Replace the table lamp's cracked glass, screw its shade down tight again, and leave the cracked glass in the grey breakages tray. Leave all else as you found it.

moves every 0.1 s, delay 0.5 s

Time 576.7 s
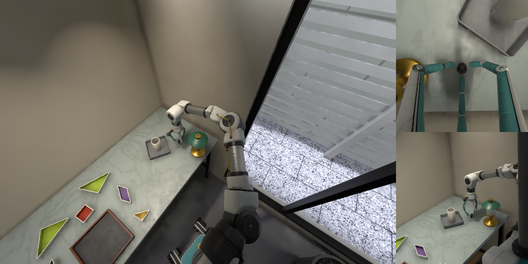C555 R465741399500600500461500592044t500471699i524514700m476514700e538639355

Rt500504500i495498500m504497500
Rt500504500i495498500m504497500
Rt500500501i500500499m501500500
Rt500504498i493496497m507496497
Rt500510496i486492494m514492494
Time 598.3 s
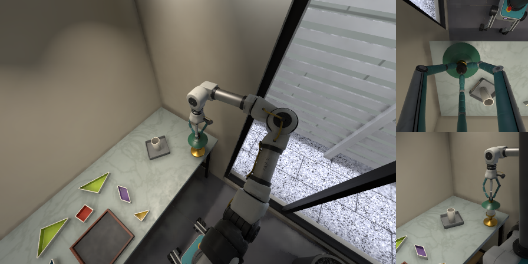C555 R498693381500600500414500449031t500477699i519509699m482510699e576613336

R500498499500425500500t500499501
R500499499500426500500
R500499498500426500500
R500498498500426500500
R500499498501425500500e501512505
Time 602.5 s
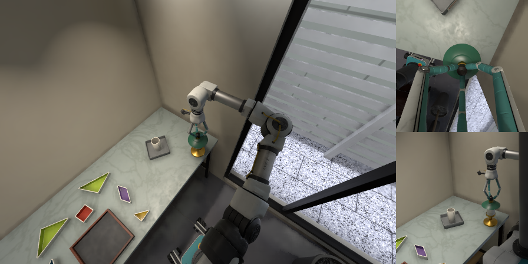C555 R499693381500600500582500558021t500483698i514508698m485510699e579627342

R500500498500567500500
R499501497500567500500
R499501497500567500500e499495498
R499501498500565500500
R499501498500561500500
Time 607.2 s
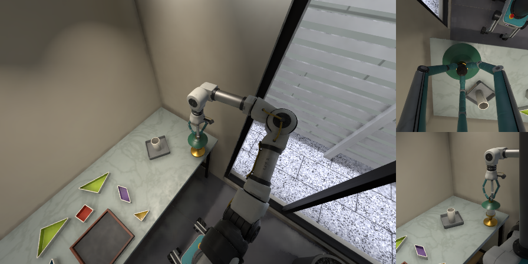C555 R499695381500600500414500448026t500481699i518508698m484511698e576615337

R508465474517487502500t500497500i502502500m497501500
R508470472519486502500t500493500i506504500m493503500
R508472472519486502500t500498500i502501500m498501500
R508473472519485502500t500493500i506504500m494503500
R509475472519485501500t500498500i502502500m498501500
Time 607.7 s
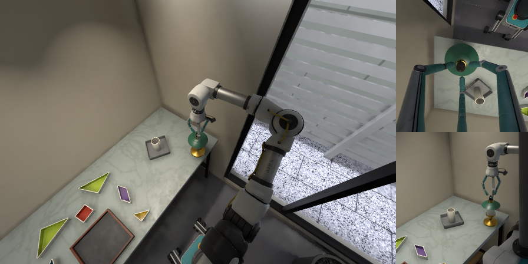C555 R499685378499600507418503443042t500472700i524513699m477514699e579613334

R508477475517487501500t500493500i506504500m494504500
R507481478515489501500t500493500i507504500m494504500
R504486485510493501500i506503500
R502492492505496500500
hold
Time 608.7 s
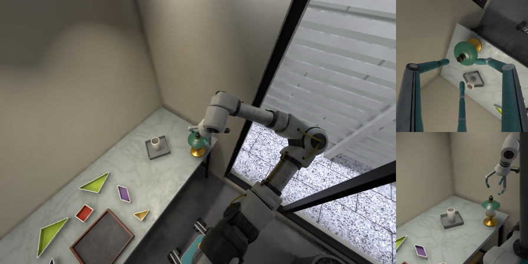C555 R504667365486588545438527426074t500456700i538522699m463522699e600622324

hold
hold
hold
hold
hold
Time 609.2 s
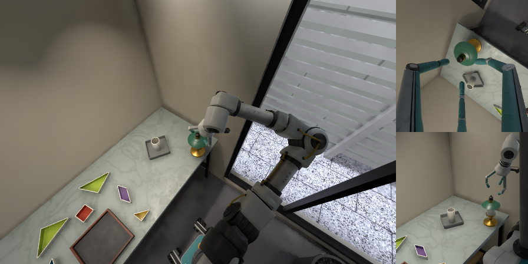C555 R504667365486588545438527426075t500456700i538522699m462522699e600622323

hold
hold
hold
hold
hold
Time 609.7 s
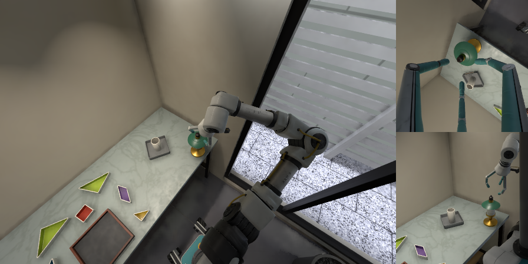C555 R504667365486588545438527426075t500456700i538522699m462522699e600622324

done
